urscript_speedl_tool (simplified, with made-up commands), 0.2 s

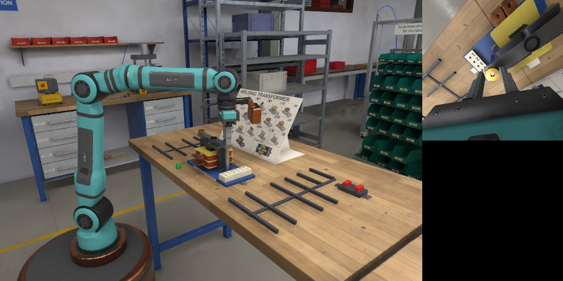R 51 350 1068, 0 100 0, -13 0 99, 36. Base. Camera 495, -1 31 95, 100 3 0

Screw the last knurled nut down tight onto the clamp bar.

speedl(in_tool([0.003, 0.001, -0.003, 0.02, 0.02, -2.08]), a=5)
rq_move(171)
set_base([0.000, 0.000, 0.00])
